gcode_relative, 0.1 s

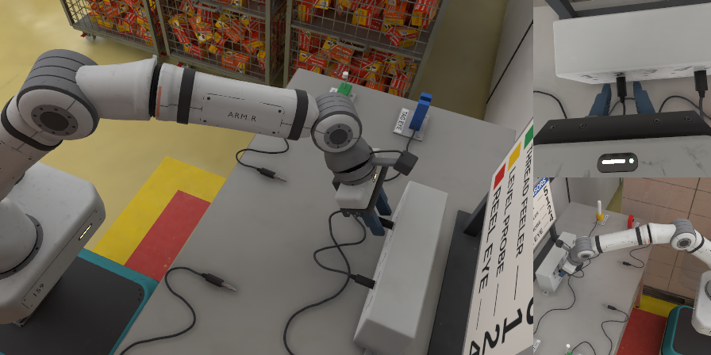R 786 263 83, 50 0 -86, -1 -100 -1, 34. Base. Camera 755 -172 709, -24 56 -80, 92 40 0

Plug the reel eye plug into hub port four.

G91 G1 X-0.6 Y0.0 Z0.9
